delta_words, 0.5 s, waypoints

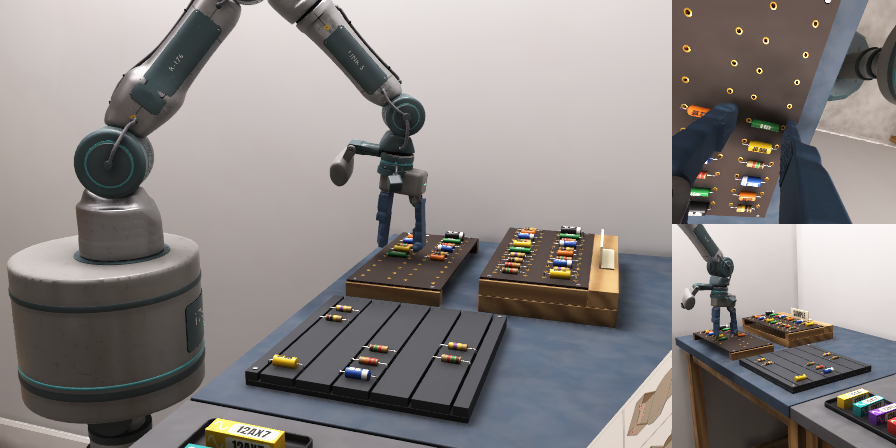R 97 350 1342, -11 99 4, -92 -12 36, 56. Camera 394, 0 23 97, 100 1 0

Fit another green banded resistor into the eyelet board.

R right 9 up 33 near 188 tipaway 0 open 4
